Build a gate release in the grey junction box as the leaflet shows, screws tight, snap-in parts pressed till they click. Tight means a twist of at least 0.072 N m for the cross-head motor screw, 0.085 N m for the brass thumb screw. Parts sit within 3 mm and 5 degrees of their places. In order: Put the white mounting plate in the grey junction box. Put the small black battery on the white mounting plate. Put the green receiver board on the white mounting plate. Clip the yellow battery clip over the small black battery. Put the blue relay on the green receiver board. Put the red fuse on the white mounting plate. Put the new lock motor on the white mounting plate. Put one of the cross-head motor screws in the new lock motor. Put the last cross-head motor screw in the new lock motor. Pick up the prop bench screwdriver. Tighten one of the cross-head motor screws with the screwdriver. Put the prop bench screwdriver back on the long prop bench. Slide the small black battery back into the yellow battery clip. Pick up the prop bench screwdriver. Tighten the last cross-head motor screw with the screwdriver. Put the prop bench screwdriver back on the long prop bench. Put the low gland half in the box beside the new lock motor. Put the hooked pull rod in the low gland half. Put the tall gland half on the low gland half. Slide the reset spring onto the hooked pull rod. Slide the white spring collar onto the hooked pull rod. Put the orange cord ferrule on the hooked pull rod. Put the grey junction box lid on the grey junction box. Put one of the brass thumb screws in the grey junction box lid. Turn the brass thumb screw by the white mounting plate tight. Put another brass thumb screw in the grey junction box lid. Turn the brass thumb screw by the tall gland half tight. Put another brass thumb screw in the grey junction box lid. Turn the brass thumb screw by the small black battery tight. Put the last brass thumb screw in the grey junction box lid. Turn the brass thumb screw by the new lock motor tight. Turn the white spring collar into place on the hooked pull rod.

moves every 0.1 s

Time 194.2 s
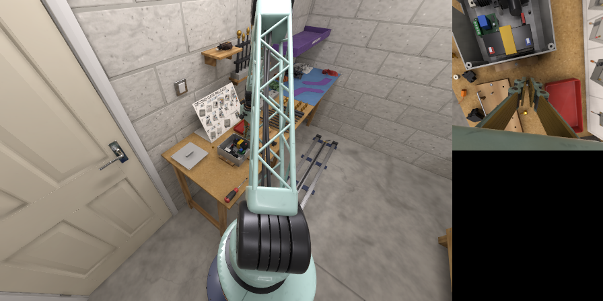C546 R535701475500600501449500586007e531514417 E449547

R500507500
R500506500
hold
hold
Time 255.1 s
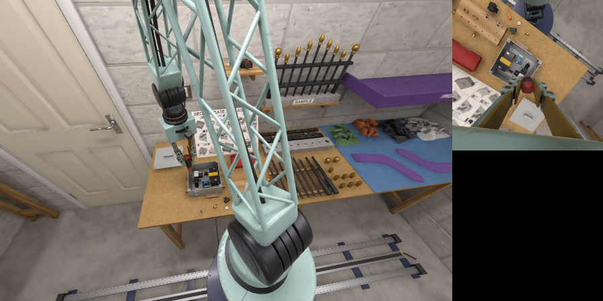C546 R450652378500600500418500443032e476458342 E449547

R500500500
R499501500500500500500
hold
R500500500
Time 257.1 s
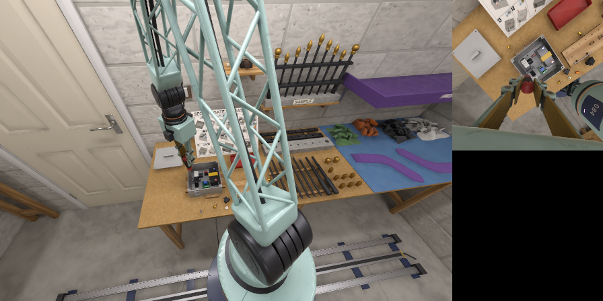C546 R450652378501600500581499441032e476458342 E449547

R500505500500505500500
R500505500500520500500
R500505500500534500500
R500505500500540500500
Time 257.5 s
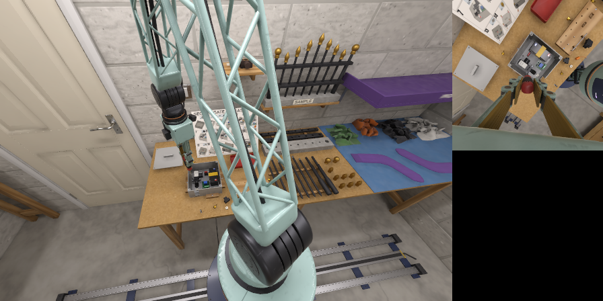C546 R450652378501600500555499417032e476458342 E449547

R500505500500541500500
R501505500500540500500
R501505500500540500500
R500505500500541500500
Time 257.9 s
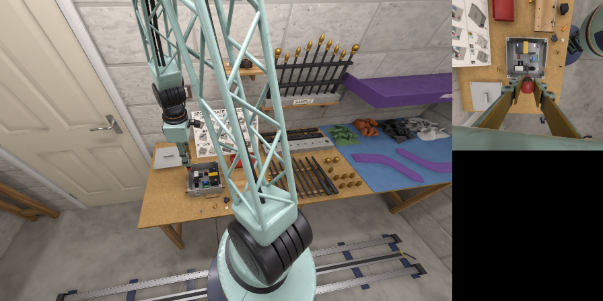C546 R450652378500600499497499400032e476458343 E449547

R500505500500541500500
R500505500500540500500
R501505500500540500500
R500505500500541500500
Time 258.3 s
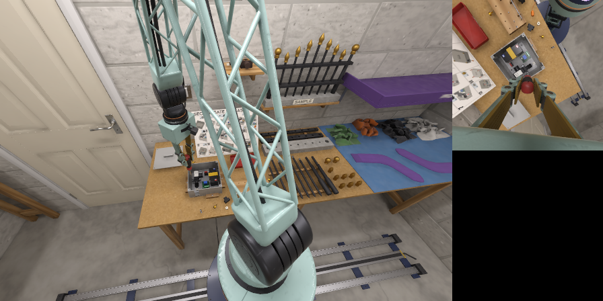C546 R450652378500600500447499415032e476458343 E449547

R500505500500541499500
R500505500500540499500
R501505500500540500500
R501505499500541500500
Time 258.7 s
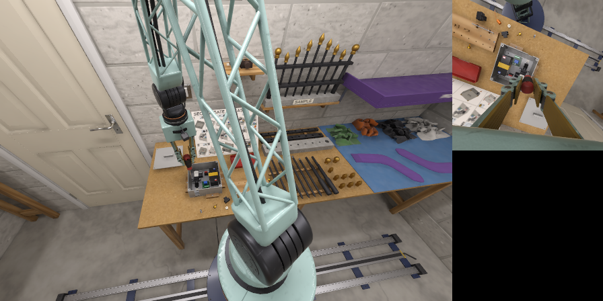C546 R450652378500600500405500468032e476458343 E449547

R500505499499541500500
R500505500499541500500
R500505500499540500500
R500505499500541500500
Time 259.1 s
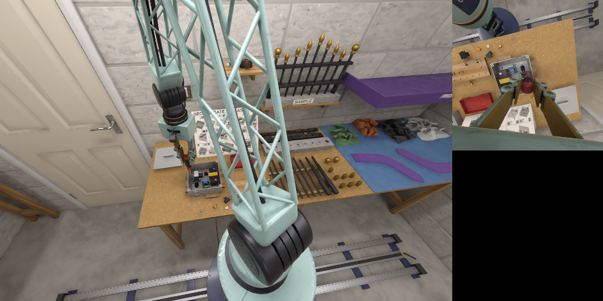C546 R450652378500600500404500529032e476458343 E449547

R500505499500541500500
R500505499500540500500
R500505500500540501500
R500505500499541500500
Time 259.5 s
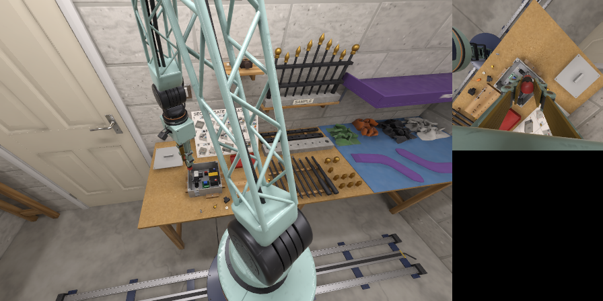C546 R450652378500600500438500578031e476458342 E449547

R500505500500541500500
R500505500500540500500
R500505500500540501500
R500505500500541501500
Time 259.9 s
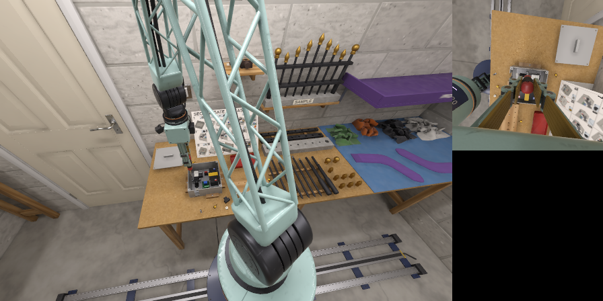C546 R450652378499600500494500600032e476458342 E449547

R500505500500541500500
R500505500500541500500
R500505500500541500500
R500505500500540500500
